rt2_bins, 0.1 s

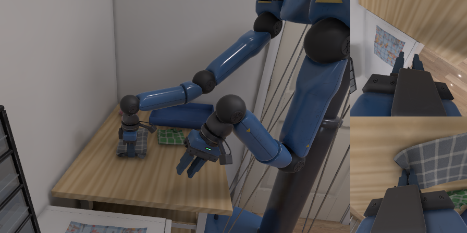R 622 36 14, 1 -5 -100, 5 -100 5, 9. L 420 299 151, 43 0 -90, -89 -17 -43, 26. Base. Camera 480 828 583, -3 -90 -44, -100 0 6

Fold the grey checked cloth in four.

0 128 128 129 128 128 128 238 128 128 128 128 128 128 184 128 128 128
